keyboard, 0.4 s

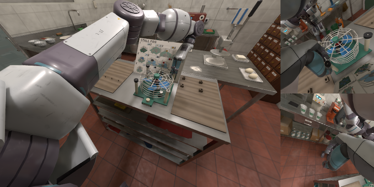R 637 211 -64, 0 100 0, -76 0 -64, 36, tips 21 30 153, 30 86 155, 6 86 155. L 251 349 596, 0 100 0, 51 0 86, 36, tips 21 -30 153, 30 -87 154, 6 -85 155. Base. Head 45 45. Camera 495, 0 70 71, 100 0 0

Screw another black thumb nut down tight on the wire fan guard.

L> f1 s1 q37 x2
